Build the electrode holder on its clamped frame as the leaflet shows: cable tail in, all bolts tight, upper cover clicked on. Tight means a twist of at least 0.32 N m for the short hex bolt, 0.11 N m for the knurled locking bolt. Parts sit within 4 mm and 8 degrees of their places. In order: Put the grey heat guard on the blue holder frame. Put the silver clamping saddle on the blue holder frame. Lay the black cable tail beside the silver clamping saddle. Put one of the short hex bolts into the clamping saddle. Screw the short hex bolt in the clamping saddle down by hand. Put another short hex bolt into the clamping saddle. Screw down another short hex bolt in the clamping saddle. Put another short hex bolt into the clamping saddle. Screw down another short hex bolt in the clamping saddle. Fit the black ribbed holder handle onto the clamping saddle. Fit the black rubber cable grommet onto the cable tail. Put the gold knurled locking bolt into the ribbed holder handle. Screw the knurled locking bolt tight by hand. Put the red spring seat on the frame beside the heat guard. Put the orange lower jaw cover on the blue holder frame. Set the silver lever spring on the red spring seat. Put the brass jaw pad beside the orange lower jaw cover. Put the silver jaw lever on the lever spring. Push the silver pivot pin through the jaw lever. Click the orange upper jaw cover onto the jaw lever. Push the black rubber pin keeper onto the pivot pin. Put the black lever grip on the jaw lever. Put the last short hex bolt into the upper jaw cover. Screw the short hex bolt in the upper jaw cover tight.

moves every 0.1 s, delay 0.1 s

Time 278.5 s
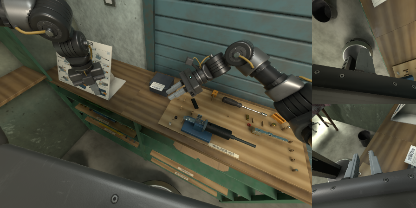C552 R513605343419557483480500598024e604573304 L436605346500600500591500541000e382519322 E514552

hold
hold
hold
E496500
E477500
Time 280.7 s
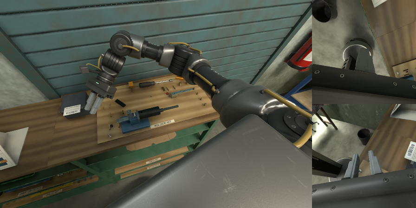C552 R437606325454561435420504560024e532569359 L375605270500600500537500593000e353519215 E470552

R552512541505513483500e543474511
R555514542505513482500e541472508
R556514543505513482500e537471507
R556513543505513482500e533469505
R556513543505514482500e530471501
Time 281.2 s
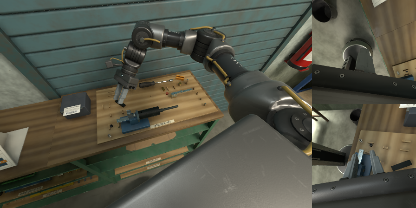C552 R460612343460576448436518575029e548558363 L375605270500600500537500593000e352519215 E470552

R556512543505514482500e527468501
R556514543506515483500e524471498
R555512543507515485500e524477497
R555512544508516486500e523480496
R556512544509517487500e526487496
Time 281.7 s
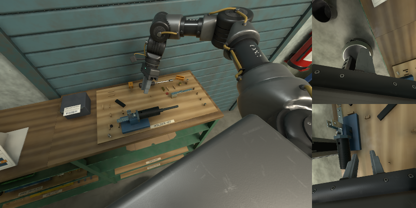C552 R488619364473589464464525590029e562545362 L375605270500600500537500593000e352519215 E470552

R556512544510517488500e524492496
R557513544510518488500e521497496
R556512544510518488500e517498496
R555512544510518488500e513501497
R553510542509516489500e510501498
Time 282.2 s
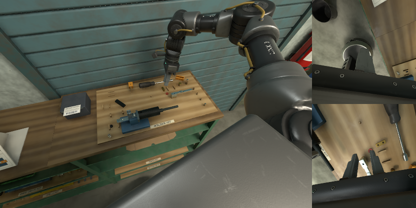C552 R516625386485598485497515599029e573541360 L375605269500600500537500593000e352519215 E470552

R550510538508515489500e506502499
R539508530507512491500e504501499
R526506520505508494500
R512502511503504497500
R504501504
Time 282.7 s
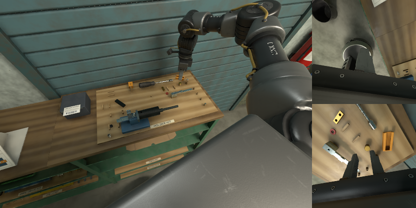C552 R539629403499600499522501597029e577541359 L375604269500600500537500593000e352519215 E470552

hold
R500500500
hold
R500505500
R499515500501500500500
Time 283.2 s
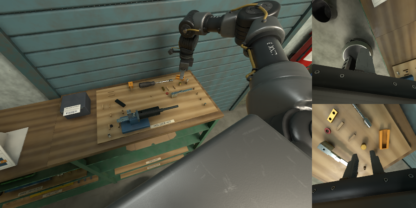C552 R539629403500600500523500597029e577542359 L375604270500600500537500593000e352519215 E470552

R498525500
R499530499
R499526500
R500519500
R500510500
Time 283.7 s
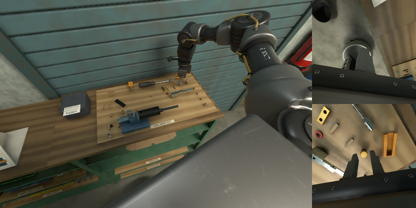C552 R539642403500600500523500597029e575549360 L375604269500600500537500593000e352519215 E470552

R500504499
hold
hold
R500500500500500500471
hold
hold
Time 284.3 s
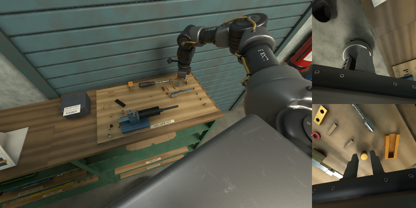C552 R539643403500600500523500597029e575550360 L375604270500600500537500593000e352519215 E470552

hold
hold
hold
R500489500
R498480497
R488476485500497500500
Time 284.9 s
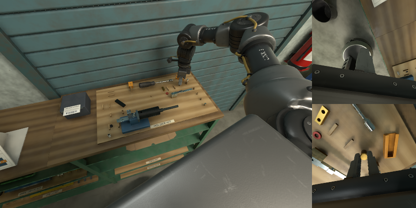C552 R539641403500600501523499597017e575549360 L375604269500600500537500593000e352519215 E470552

R476481471500493500500e503484498
R466483459500491500500
R460484453499490500500e491480500
R458484450499489500500e483483502
R458485449499488500500e479483502
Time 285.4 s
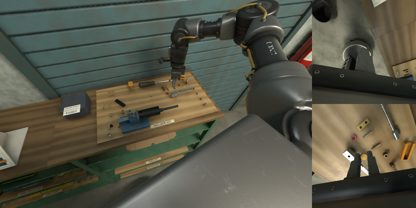C552 R522631384500600501508499600017e574539360 L375605270500600500537500593000e352519215 E470552

R458485449499488500500e475486502
R458485450499489500500e467480501
R457484449499489500500e461477500
R457484449499489500500
R458484449499489500500
